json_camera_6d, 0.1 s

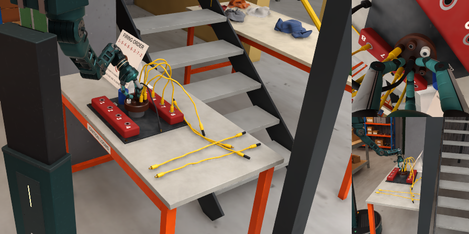R -200 -114 2127, 26 80 54, -74 -20 65, 27, tips 0 -22 152, 20 11 152, -18 10 152. Base. Camera 1952, 6 -87 -50
{"arm": {"position": [-0.200, -0.114, 2.127], "rotation": [-0.623, 0.567, -0.538, -0.737, -0.198, 0.646], "gripper": 0.027, "thumb": [0.000, -0.022, 0.152], "index": [0.020, 0.011, 0.152], "middle": [-0.018, 0.010, 0.152]}, "base": [0.000, 0.000, 0.000]}

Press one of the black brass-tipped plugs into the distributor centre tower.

{"arm": {"position": [-0.206, -0.126, 2.119], "rotation": [-0.622, 0.567, -0.540, -0.739, -0.198, 0.644], "gripper": 0.032, "thumb": [0.000, -0.025, 0.153], "index": [0.019, 0.011, 0.152], "middle": [-0.022, 0.012, 0.153]}, "base": [0.000, 0.000, 0.000]}
